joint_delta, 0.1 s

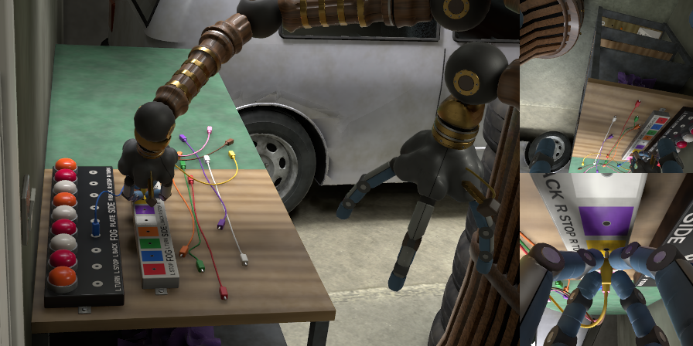R joints 32 79 -111 82 61 -97 101, 735 -323 62, 0 -58 -82, 71 -58 41, 17, tips 0 -17 179, 18 0 179, 1 19 179, -19 -1 179. L joints 99 97 -84 143 -75 78 102, 394 367 322, 5 -20 -98, 53 83 -15, 195, tips 0 110 179, 110 0 179, 0 -110 179, -110 0 179. Torso joints 452. Base. Camera 892 1336 885, -23 -88 -42, -97 21 10

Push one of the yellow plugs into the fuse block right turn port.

R501498498498497503499485t500500501i501500500m492489494r511508494 B500500500
